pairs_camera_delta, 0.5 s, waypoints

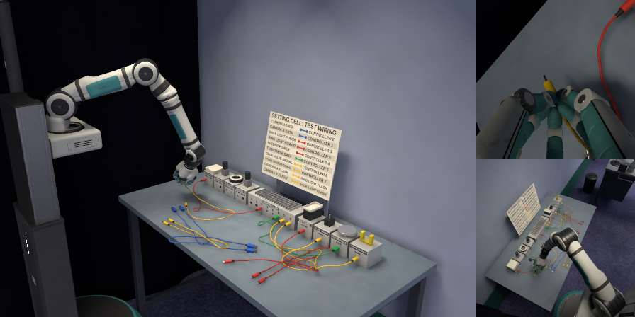R -270 109 2160, -33 54 77, 37 83 -42, 6, tips 0 -11 147, 12 -4 148, 7 8 147, -7 9 147, -12 -4 148. Base. Camera 1748, 0 -94 -34

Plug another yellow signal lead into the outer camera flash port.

position x=+31 y=-6 z=+7 rotation rx=+2.4 ry=+27.9 rz=+15.9 grip=-6 thumb thumb_x=+0 thumb_y=+2 thumb_z=-2 index index_x=-2 index_y=+1 index_z=-1 middle middle_x=-12 middle_y=-4 middle_z=-5 ring ring_x=+12 ring_y=-5 ring_z=-6 little little_x=+2 little_y=+1 little_z=-1 | base forward=+0 left=+1 turn_left=+0.0
